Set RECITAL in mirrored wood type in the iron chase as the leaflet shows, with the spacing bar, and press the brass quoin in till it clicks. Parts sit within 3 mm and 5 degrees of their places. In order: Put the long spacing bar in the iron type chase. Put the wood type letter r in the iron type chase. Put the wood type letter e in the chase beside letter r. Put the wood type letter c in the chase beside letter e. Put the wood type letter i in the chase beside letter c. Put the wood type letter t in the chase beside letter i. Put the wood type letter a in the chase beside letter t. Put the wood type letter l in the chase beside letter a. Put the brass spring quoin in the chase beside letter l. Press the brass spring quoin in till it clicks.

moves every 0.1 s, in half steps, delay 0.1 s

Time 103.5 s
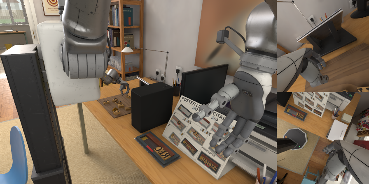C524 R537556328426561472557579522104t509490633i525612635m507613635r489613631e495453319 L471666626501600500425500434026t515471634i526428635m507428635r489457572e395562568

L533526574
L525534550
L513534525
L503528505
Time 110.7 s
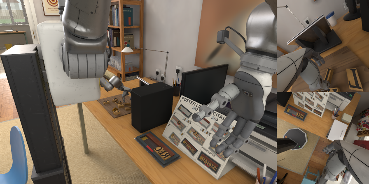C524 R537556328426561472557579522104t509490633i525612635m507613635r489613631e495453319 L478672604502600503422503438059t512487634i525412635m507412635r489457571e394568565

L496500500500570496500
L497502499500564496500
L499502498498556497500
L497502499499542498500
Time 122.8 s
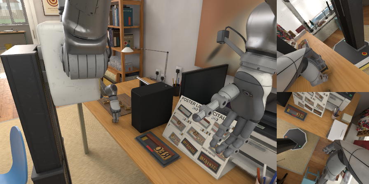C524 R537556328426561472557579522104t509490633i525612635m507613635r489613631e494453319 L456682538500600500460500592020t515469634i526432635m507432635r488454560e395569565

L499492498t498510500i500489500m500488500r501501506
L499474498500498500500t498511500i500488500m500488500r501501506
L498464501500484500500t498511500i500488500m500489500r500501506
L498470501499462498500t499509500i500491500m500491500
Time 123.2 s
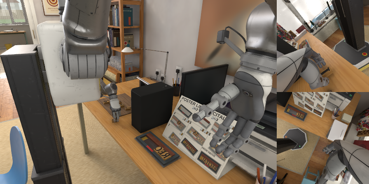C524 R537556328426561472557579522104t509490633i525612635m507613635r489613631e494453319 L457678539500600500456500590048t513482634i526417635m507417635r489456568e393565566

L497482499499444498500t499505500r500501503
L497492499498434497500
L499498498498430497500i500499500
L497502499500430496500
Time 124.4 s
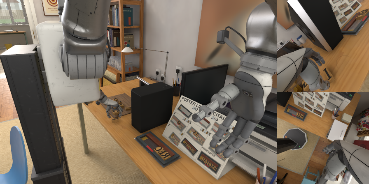C524 R537556328426561472557579522104t509490633i525612635m507613635r489613631e495453319 L456674539505600501405505469059t512487634i526412635m507411635r489457571e359577537

L500504500502480499500
L499504498502490499500
hold
hold
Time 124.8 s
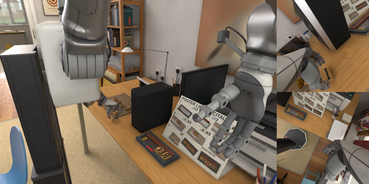C524 R537556328426561472557579522104t509490633i525612635m507613635r489613631e495453319 L457675538506600502409506460059t512487634i526412635m507411635r489457571e357580533

L498502501
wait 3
L500514500
L503528501500498500500
L503532501
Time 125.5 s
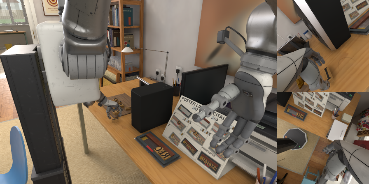C524 R537556328426561472557579522104t509490633i525612635m507613635r489613631e495453319 L457676539506600502409506460059t512487634i526412635m507411635r489457571e358581533

L500528500
L499516498
L499506498
hold
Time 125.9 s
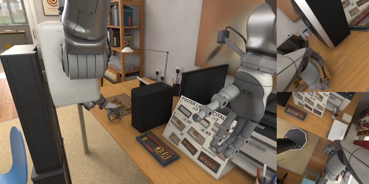C524 R537556328426561472557579522104t509490633i525612635m507613635r489613631e495453319 L457681539506600502409506459059t512487634i526412635m507411635r489457571e359585530

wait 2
L498504501t500498500i500502500m499502500
Lt501495500i500505500m499505500
Lt501495500i500505500m500505500
Lt501495500i500505500m500505500
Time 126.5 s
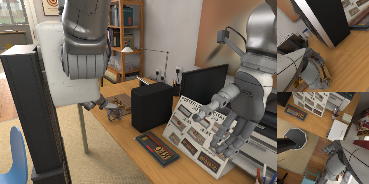C524 R537556328426561472557579522104t509490633i525612635m507613635r489613631e495453319 L457681539506600502409506459051t513483634i526416635m507416635r489457571e359585530

Lt501496500i500505500m500505500
L497500499t500501500i499500500m500505500
L497484499t500497500i500501500m500501499e497480518
L499464498t501491499i500503500m500502499r500499498e494466528
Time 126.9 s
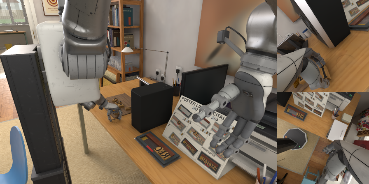C524 R537556328426561472557579522104t509490633i525612635m507613635r489613631e495453319 L457680539505600503409506459049t513484634i525418635m507419636r489457571e359584531

L500444496t501485498i500506499m500504498r500500497e491454534
L501434487t501487498m500506499r500500497e490450537
L509448459500502500500t501487498i499508499m500507499r500500497e497472521
L518468427500504500500t501487498r500500497e503504501
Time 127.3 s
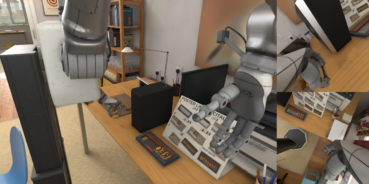C524 R537556328426561472557579522104t509490633i525612635m507613635r489613631e495453319 L458668537506600503409506459046t513481634i526418635m507418635r489457568e357577536

L525486408t501487498i499507499r500500497e509532480
L526496400t501487498r500499497e513550465
L534500400500500500500t501487498r500499497e521562455
L540502403500498500500t501486498r500499497e530568450
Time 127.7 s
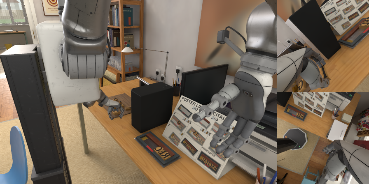C524 R537556328426561472557579522104t509490633i525612635m507613635r489613631e495453319 L464665514506600503408506460046t513481634i526419635m507419636r489456564e360587529

L548504408500496500500t501486498r500499497e539572446
L557502411500496500500t501486498e549574443
L564502419498496501500t501486498r500499499e561574442
L569502423497494499500t501486498r500499499e568572440
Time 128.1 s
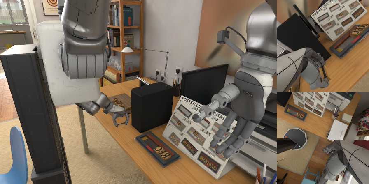C524 R537556328426561472557579522104t509490633i525612635m507613635r489613631e495453319 L474665497505600503410506458046t513481634i526419635m507419636r489455561e367599519

L575502428499494498500t501486498e576568440
L580500432500494500500t501486498e583562437
L583502437500494500500t501486498e589554439
L584502442500494500500t501486498e591546442
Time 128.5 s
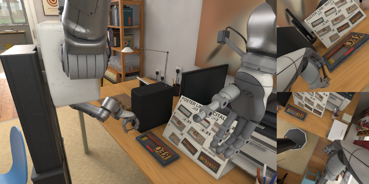C524 R537556327426561472557579522104t509490633i525612635m507613635r489613631e495453319 L494666481505600503412506453046t513481634i526419635m507419636r489454560e388617503

L586500445500494500500t501486498e594538443
L588500449499494498500t501486498e597530443
L589502450499494498500t501486498e605522464
L586506452500494500500t501486498e610514482
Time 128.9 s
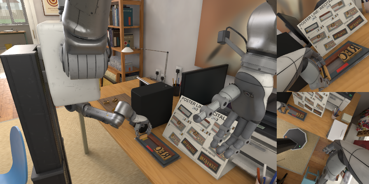C524 R537556327426561472557579522104t509490633i525612635m507613635r489613631e495453319 L513666469505600504414506449046t513481634i526419635m507419636r489454560e409624492

L574518460500494500500t501486498e592508481
L557530471499496498500t501486498
L533534484t501486498
L511530495t501486498
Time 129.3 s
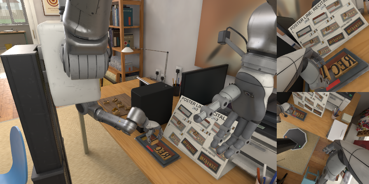C524 R537556327426561472557579522104t509490633i525612635m507613635r489613631e494453319 L526671462505600504416506446046t513481634i526419635m507419636r489454560e424625488

L500520500t501486498
L497510499t501486498
Lt501486498
Lt501486498
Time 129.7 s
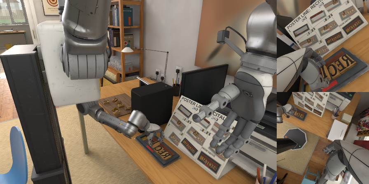C524 R537556328426561472557579522104t509490633i525612635m507613635r489613631e494453319 L526673462505600504416506446046t513481634i526419635m507419636r489454560e424625487

Lt501486498
Lt501486498
Lt501486498
L497502502500498500500t501486498
Lt501486498
L498502501t501486498
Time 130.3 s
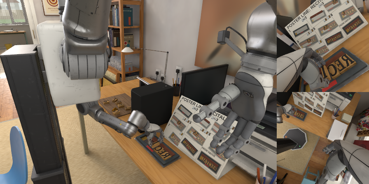C524 R537556327426561472557579522104t509490633i525612635m507613635r489613631e494453319 L526674462505600504416506446046t513481634i526419635m507419636r489454560e424625487

L499508503t501486498
L498516504t501486498
L499516506t501486498
L500512504t501486498
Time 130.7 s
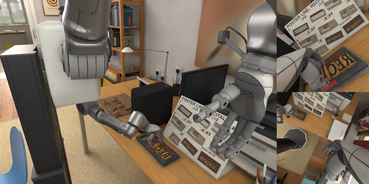C524 R537556327426561472557579522104t509490633i525612635m507613635r489613631e494453319 L526676462505600504416506446046t513481634i526419635m507419636r489454560e424625487

L500508504t501486498
L499508503t501486498
L500510500t501486498
L501510497t501486498
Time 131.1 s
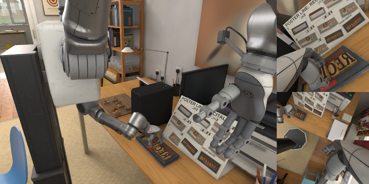C524 R537556327426561472557579522104t509490633i525612635m507613635r489613631e494453319 L527677463505600504416506446046t513481634i526419635m507419636r489454560e424625487

L502508496t501486498
L501506494t501486498
Lt501486498
L501502497t501486498
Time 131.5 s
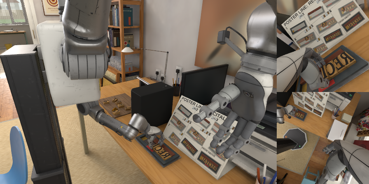C524 R537556327426561472557579522104t509490633i525612635m507613635r489613631e494453319 L527679462505600504416506446046t513481634i526419635m507419636r489454560e425625487

Lt501486498
L498500501t501486498
Lt501486498
Lt501490499i499505500m500505499
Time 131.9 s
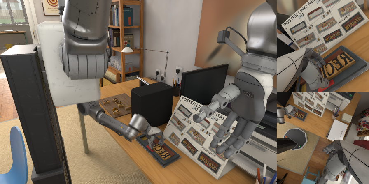C524 R537556327426561472557579522104t509490633i525612635m507613635r489613631e494453319 L527679462505600504416506446046t513481634i526419635m507419636r489454560e425625486

L498502501t500496500i500502500m500502500
L498504501t500501500i500499500m500499500
hold
Li500499500m500499500
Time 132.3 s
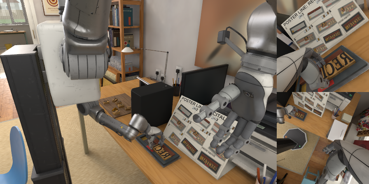C524 R537556327426561472557579522104t509490633i525612635m507613635r489613631e494453319 L527679462505600504416506446049t513483634i526418636m507417636r489454560e425625486

Lt500501500i500499500m500499500
Lt500503500i500497500m500497500
Lt499506500i500495500m500494500r500501503
L497498499i500495500r500501506
L497482499t499505500r500501507
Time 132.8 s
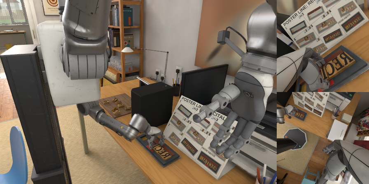C524 R537556327426561472557579522104t509490633i525612635m507613635r489613631e494453319 L527679462505600504416506446057t513486634i526414636m507413636r489454562e425625486

L494462502t500501500r500501506e500500507
L482446509500498500500t500498500r500501505
L463440516500494500500r500501504
L434456530500488500500r500501502
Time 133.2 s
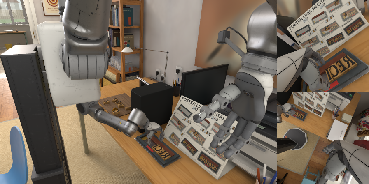C524 R537556328426561472557579522104t509490633i525612635m507613635r489613631e494453319 L524668463505600503417506444060t512488634i526412636m507411636r489456570e421625488

L412478540500484500500
L400492547501482502500e412490514
L399496553501478502500e412486514
L402496558501476502500e410482512
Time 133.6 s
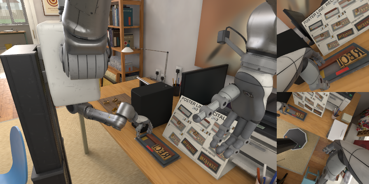C524 R536556327426561472557579522104t509490633i525612635m507613635r489613631e495453319 L504664472505600504425506434059t512487634i526412636m507411636r489457571e403623490

L405496563503476501500e414478510
L412496570503476501500e419474514
L416496577500474500500e424472518
L423498584500476500500e431470522
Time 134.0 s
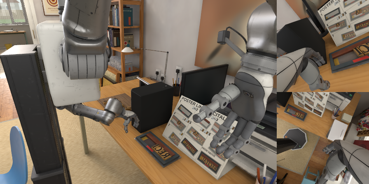C524 R537556327426561472557579522104t509490633i525612635m507613635r489613631e495453319 L486662487504600504438506421059t512487634i526412636m507411636r489457571e384617494

L430498592501478502500e439468527
L438498596503480501500e448468533
L446500598503482501500e453466537
L453500601503484501500e460466542
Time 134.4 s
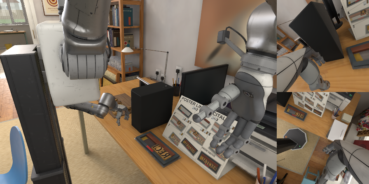C524 R537556328426561472557579522104t509490633i525612635m507613635r489613631e495453319 L473661507503600505451506413059t512487634i526412636m507411636r489457571e372610501

L455500605500484500500e464464544
L459500607500488500500e466464548
L463502606503490501500e472462549
L466502607503490501500e477462550
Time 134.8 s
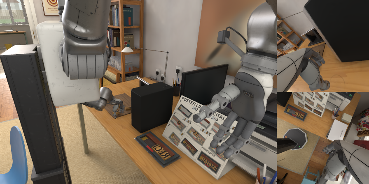C524 R537556328426561472557579522104t509490633i525612635m507613635r489613631e495453319 L464661529503600505459506409059t512487634i526412636m507411636r489457571e365602511

L469504608502492499500e480460551
L472504608502494499500e483460551
L472504608501494502500e489462550
L473504607e492462548
